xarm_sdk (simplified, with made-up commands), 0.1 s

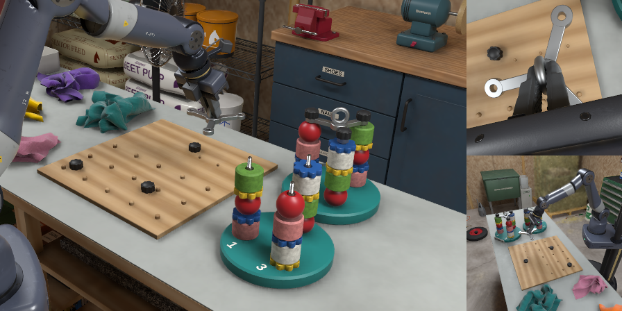R 628 229 182, 43 19 -88, 41 -91 0, 9. Base. Camera 49 -909 719, 43 78 -45, 88 -47 4
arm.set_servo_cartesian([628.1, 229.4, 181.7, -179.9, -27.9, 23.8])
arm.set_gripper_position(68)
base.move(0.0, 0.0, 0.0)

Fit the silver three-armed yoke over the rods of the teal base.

arm.set_servo_cartesian([628.2, 200.5, 192.5, -180.2, -27.7, 14.6])
arm.set_gripper_position(0)
base.move(0.0, 0.1, 0.0)
